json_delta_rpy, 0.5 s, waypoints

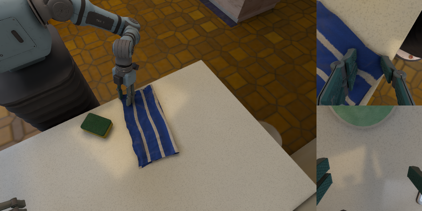R 553 -212 77, 0 0 -100, 0 -100 0, 120. L 316 282 2, 20 -24 -95, -89 -45 -7, 43. Camera 758 193 678, -43 25 -87, 52 85 -1

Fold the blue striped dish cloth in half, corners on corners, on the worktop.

{"right": {"position": {"x": 0.2, "y": -0.1, "z": -0.5}}, "left": {"position": {"x": -4.3, "y": 2.6, "z": 30.0}, "rotation": {"roll": -0.2, "pitch": 0.2, "yaw": 0.0}, "grip": 0.49}}
